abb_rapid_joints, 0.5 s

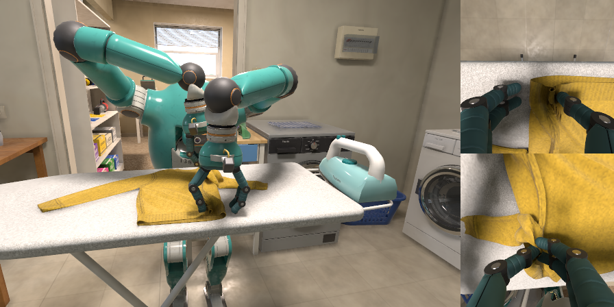R joints 148 53 -103 111 -60 63 4, 427 -5 937, 0 16 -99, -25 -96 -15, 0, tips 0 -5 145, 12 5 147, -12 6 145. L joints 134 31 -100 58 -63 81 -42, 611 1 900, 0 -1 -100, -4 -100 1, 52, tips 0 38 145, 12 -32 146, -12 -31 147. Torso joints 368. Camera 1115 -94 1165, -94 22 -28, 22 98 2
T_ROB_R: MoveAbsJ [147.9,52.7,-102.5,111.2,-59.9,63.2,3.7], vmax, fine, tool0;
T_ROB_R: g_MoveTo 0.0;
T_ROB_R: Set_thumb [0.0,-4.7,144.5];
T_ROB_R: Set_index [11.5,5.0,146.5];
T_ROB_R: Set_middle [-11.5,5.6,145.5];
T_ROB_L: MoveAbsJ [133.9,31.2,-100.4,57.6,-62.5,81.3,-42.3], vmax, fine, tool0;
T_ROB_L: g_MoveTo 52.2;
T_ROB_L: Set_thumb [0.0,37.8,145.3];
T_ROB_L: Set_index [11.5,-31.8,146.2];
T_ROB_L: Set_middle [-11.5,-31.3,146.6];
Set_torso [368.4];

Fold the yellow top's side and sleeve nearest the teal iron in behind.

T_ROB_R: MoveAbsJ [147.5,51.6,-101.5,109.8,-59.6,63.8,1.5], vmax, fine, tool0;
T_ROB_R: Set_thumb [0.0,19.7,128.7];
T_ROB_R: Set_index [11.5,-16.4,134.9];
T_ROB_R: Set_middle [-11.5,-12.8,135.7];
T_ROB_L: MoveAbsJ [133.7,32.6,-100.5,58.8,-62.8,81.1,-42.7], vmax, fine, tool0;
T_ROB_L: g_MoveTo 49.4;
T_ROB_L: Set_thumb [0.0,33.7,145.8];
T_ROB_L: Set_index [11.5,-33.3,146.7];
T_ROB_L: Set_middle [-11.5,-32.9,147.1];
